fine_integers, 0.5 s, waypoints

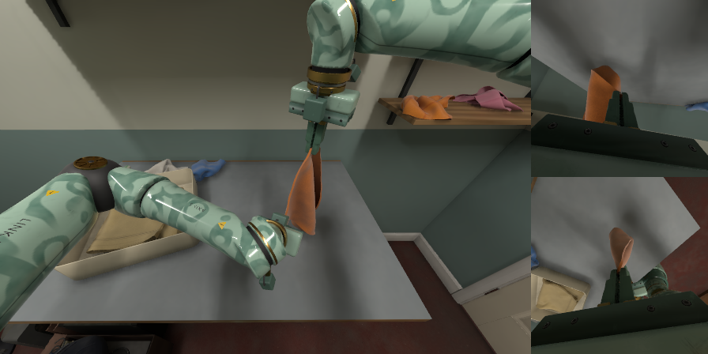R 495 -104 356, 4 0 -100, -57 -82 -3, 4. L 432 -50 142, 63 -30 -71, 42 91 -1, 3. Base. Head 0 40. Camera 154 0 557, 77 0 -64, 0 -100 0
49501,-10365,35567,-29851,9287,-657,352,43151,-5015,14179,5116,23211,-2163,283,0,0,0,10,6983

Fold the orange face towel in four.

49495,-10353,35583,-29838,9334,-658,0,43172,-5002,14155,5109,23199,-2163,31,5,10,3,9,6981
